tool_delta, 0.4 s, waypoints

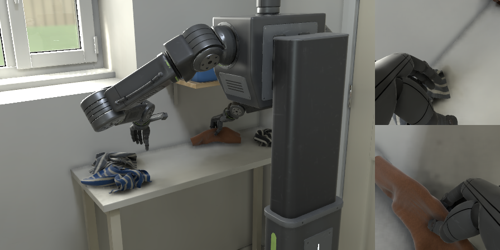R 112 571 1768, -14 97 17, -62 -22 75, 0, tips 13 38 102, 17 49 105, 3 46 104, -11 43 102, -23 45 92. L -175 497 1434, 4 100 8, 30 7 -95, 49, tips 12 -8 104, 18 -71 105, 3 -70 105, -10 -71 102, -23 -73 92. Base. Camera 1420, -1 29 96, 100 3 0

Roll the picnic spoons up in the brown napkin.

R513508500496501497500t502513494i499489496m500497499r500500500l500501500 L500500500500500500501t500500500i500500500m500501500r500501500l500500500
